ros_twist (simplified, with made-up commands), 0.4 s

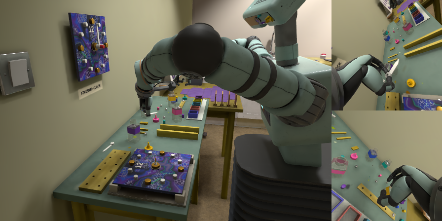R 469 -381 144, 0 0 -100, 100 0 0, 16, tips 13 19 90, 14 60 91, 5 36 62. L 526 82 142, 0 0 -100, -54 84 0, 4, tips 15 -27 90, 16 -49 92, 6 -38 53. Base. Camera 280 800 430, 22 -92 -34, -97 -23 -1

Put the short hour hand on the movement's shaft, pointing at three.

right_twist: {linear: {x: -0.001, y: 0.003, z: 0.001}, angular: {x: -0.01, y: 0.00, z: 0.00}}
right_gripper: {position: 0.016}
right_thumb: {thumb_x: 0.000, thumb_y: 0.000, thumb_z: 0.000}
right_index: {index_x: 0.000, index_y: 0.000, index_z: 0.000}
right_middle: {middle_x: 0.000, middle_y: 0.000, middle_z: 0.000}
left_twist: {linear: {x: -0.001, y: 0.003, z: 0.000}, angular: {x: 0.00, y: 0.00, z: 0.00}}
left_gripper: {position: 0.000}
left_thumb: {thumb_x: 0.000, thumb_y: 0.000, thumb_z: 0.000}
left_index: {index_x: 0.000, index_y: 0.000, index_z: 0.000}
left_middle: {middle_x: 0.000, middle_y: 0.000, middle_z: 0.000}
cmd_vel: {linear: {x: -0.044, y: 0.108}, angular: {z: 0.314}}
